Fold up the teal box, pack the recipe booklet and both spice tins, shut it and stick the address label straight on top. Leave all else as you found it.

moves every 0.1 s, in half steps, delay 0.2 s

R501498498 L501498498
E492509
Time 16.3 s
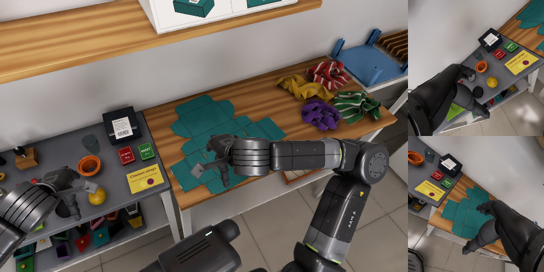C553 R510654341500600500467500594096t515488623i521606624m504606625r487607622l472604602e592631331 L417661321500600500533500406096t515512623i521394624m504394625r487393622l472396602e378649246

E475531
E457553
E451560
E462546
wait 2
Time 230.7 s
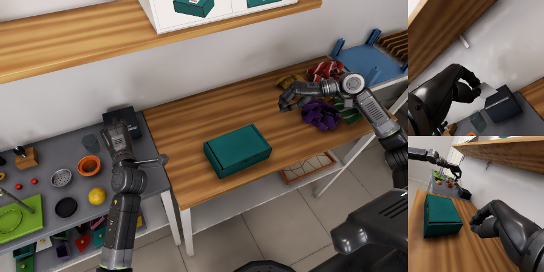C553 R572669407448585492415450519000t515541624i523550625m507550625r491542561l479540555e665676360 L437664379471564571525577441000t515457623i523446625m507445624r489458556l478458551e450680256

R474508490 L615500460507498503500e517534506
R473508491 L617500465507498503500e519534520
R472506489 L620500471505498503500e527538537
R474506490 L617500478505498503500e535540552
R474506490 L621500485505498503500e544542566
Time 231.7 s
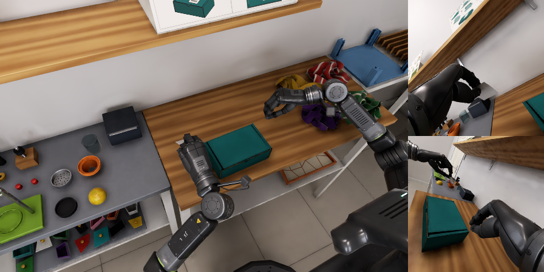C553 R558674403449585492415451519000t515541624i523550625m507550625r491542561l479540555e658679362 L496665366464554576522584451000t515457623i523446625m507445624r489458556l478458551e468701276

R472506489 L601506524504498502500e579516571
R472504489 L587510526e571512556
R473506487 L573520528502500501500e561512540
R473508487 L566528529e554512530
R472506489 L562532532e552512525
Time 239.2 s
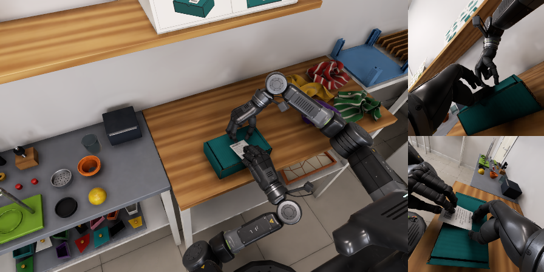C553 R535687388500596473403494478028t515526625i524568625m507569625r490540566l478539560e619667371 L539683368458550576524587456013t515467624i523439625m506439625r490460566l478461560e500714291

R503502499 Lm500501500
R507486503 Li501503500m500504500
R521468512502502496500
R539454521505502494500t500499500 Lm500504500
R554460530507500490500t502500500 Li500503500m500504500
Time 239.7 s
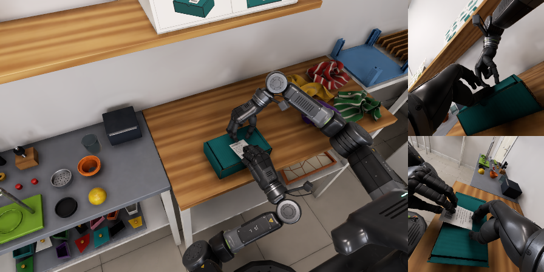C553 R536685390501596473403495478029t513525625i524568625m507569625r490540566l478539560e619666371 L539683369458550576524586456011t515468624i524441625m506442625r490460566l478461560e500715291

R560474533504500491500 L499496497i500503500m500504500
R542488524503500493500 L495488506i500504500m500505500
R517494510t501501499 L490474515i500504500m500504500
L490464522i500504500
L487462523m501500500
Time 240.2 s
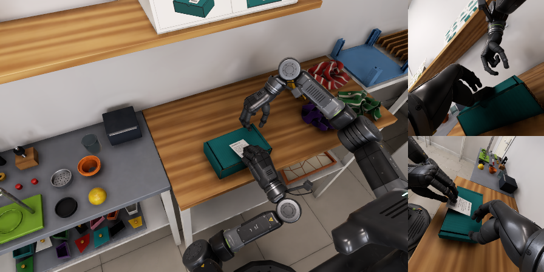C553 R547679396507597477402501478029t514525625i524568625m507569625r490540566l478539560e623661372 L538681370458550576524586456006t515468624i524446625m506448625r490460566l478461560e500713292

L483472530t500495499i499500500m500501499r500500499l501500499e490478520
L481484535t501491498i499501499m500503498r500500497l501500497
L483504530t501489497i499502499m499504498
L490518517i499502499r500500497
L498526499i499504498m500504498r500500497l501499497
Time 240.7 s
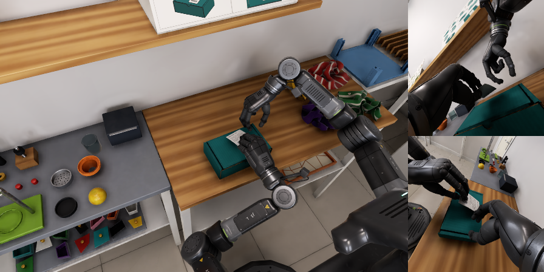C553 R547679396507597477402502478028t515526624i524568625m507569625r490540566l478539560e623661372 L535676378458550576524586456000t515462623i523448625m506450624r490460564l479461557e499709296

L504526487
L507528481r500500497
L507526481t500494498i499503499r500499497l500500498
L503518488l500500498
L501506494r500499497l500500498
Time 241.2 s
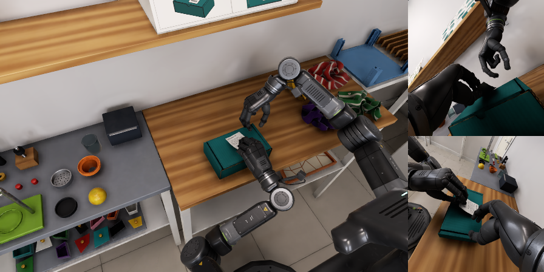C553 R547679396507597477402502478028t515526624i524568625m507569625r490540566l478539560e623661372 L536683376458550576524587456000t515462623i523449624m506451624r490460560l479460554e499713292

Ll500499498
Li500503499r500499498
hold
Lr500498499l500499499
Lt500493498
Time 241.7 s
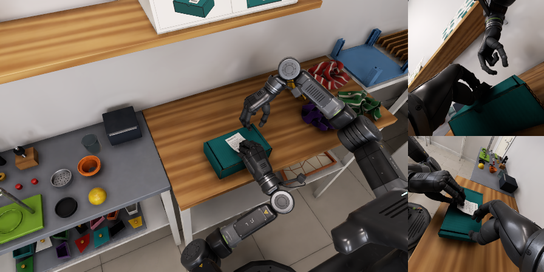C553 R547679396507597477402502478028t515526624i524568625m507569625r490540566l478539560e623661372 L536684376458550576524587456000t515462623i523449624m506451624r490459556l478459551e499713292

L500498496
hold
hold
hold
R473502483 L497498496500504500500
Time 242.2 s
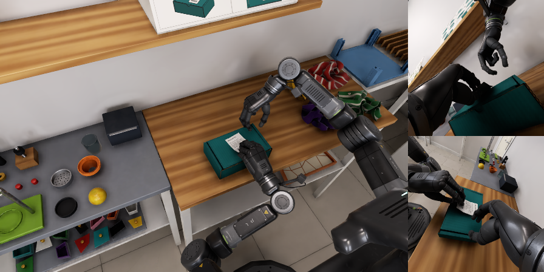C553 R547679396507597477402502478028t515526624i524568625m507569625r490540566l478539560e623661372 L536684376458550576524587456000t515462623i523449624m506451624r490457556l478458551e499713292

R448506470 L495498496500506500500
R435516460e463504498
R442522463
R463528471
R482528482
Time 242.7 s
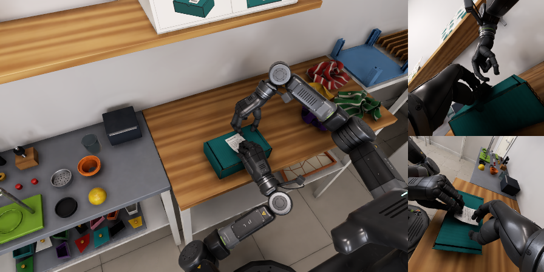C553 R536682390507597477402502478028t515526624i524568625m507569625r490540566l478539560e617662372 L535684375460550577523586455000t515462623i523449624m506451624r490457556l478458551e497713291

R494526490
R498522495
R499512497 Lt501493498m499505498
R501510498m499501502
hold
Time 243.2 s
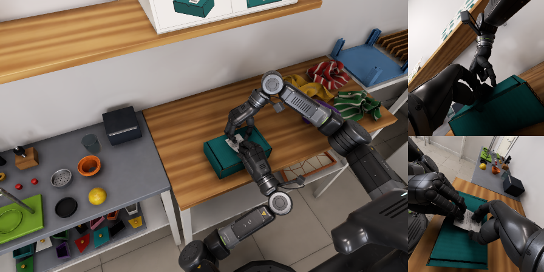C553 R534687388506597477402501478027t515526624i524568625m507567623r490540566l478539560e617665371 L535684375460550577523586455000t515462623i523449624m506450624r490457556l478458551e497713291

R503508499499500497500m499503503
hold
Rm500504504
R503512499 Lt500496499i500501500m500503499
R503514499m500505504 Lt499500500i500501500m500501500
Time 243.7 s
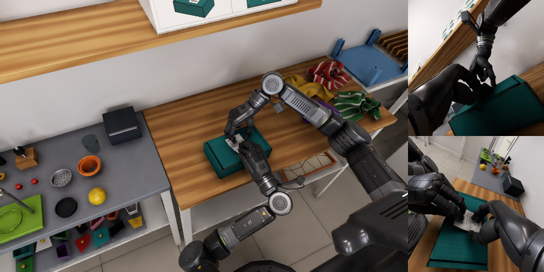C553 R533687388506597476402501478027t515526624i524568625m506566624r490540566l478539560e616665371 L535684375460550577523586455000t516462623i523449624m506451624r490457556l478458551e497713291

R503516499 L498496499t500501500i500499500m500499500
Rm500506503 Lt500502500i500498500m500498500e494494504
Rm500507504 L500496500t500502500i500496500m500497500
Rm500508504 Lt500503500i500496500m500497500
L502498496t500504500i500496500m500496500
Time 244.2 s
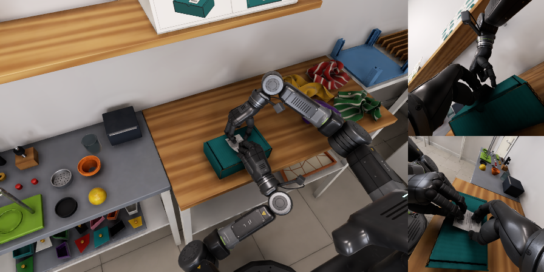C553 R533687388505597477402500478026t515526624i524568625m506566624r490540566l478539560e616665371 L535683375460550577523587456001t516464624i523448624m506449625r490457556l478458551e497713291

Rm500509504 L504498491t500504500
L506496487
Rm500510504 L507496486t500501499
Rm499511504 L507494486
Lt500499499
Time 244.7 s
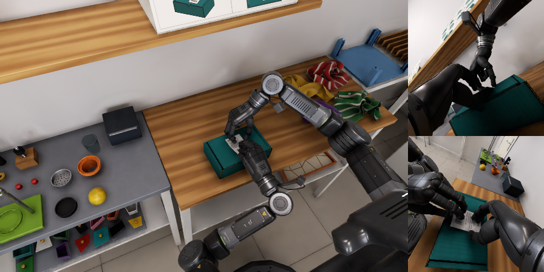C553 R533687388505597476402500478026t515526624i524568625m507566624r490540566l478539560e616665371 L536684375460550576523586455011t516470624i523444624m506445625r490457556l478458551e497713291

Rm499512505 L505494489t500498499
L504494491
Rm499512505 Lt500497499
hold
Rm499513505 L503494493t499497499
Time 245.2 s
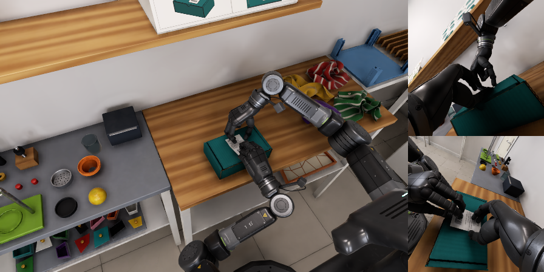C553 R534687388505597477402500478027t515526624i524568625m506567624r490540566l478539560e617665371 L536684374460550577523587455011t516470624i523444624m506445625r490457556l478458551e497713291

R502516501 L504494491
L503496490t500499500i500497500m500496500r500501502l500501502
Rm500513505 L502498492t500500501i500496501m500495500r500501504l500501503
Rm500513505 L501498494m500495500r500503505l501502506
Lt500500501i500497501r500501506l500500504
